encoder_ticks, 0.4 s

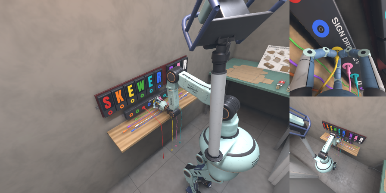R joints -4 59 120 5 -94 60, 575 27 867, 100 -1 -5, 2 -87 50, 6, tips 0 -12 131, 8 5 131, -11 6 132. Torso joints 271. Base. Camera -244 711 1661, 68 -47 -56, -62 -78 -10
1997,2717,3418,2105,975,2732,6,0,-12,131,8,5,131,-11,6,132,271,0,0,2048

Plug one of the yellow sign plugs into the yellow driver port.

1997,2717,3418,2105,975,2732,20,0,10,110,-20,-11,97,18,-11,97,271,0,0,2048
